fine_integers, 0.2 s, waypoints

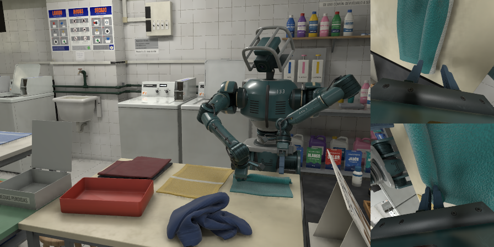R 429 -68 854, -68 1 -73, 73 0 -68, 7. L 383 89 873, 39 0 -92, -92 -1 -39, 46. Base. Camera 1801 116 1397, -93 -31 -22, -31 95 -2
42901,-6755,85364,-17846,-17768,6901,679,38294,8887,87325,-20116,19888,-4091,4577,0,0,0

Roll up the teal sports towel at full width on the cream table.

42886,-6753,85332,-17832,-17758,6913,407,38562,8928,86012,-19938,19728,-4286,4577,-17,-2,1
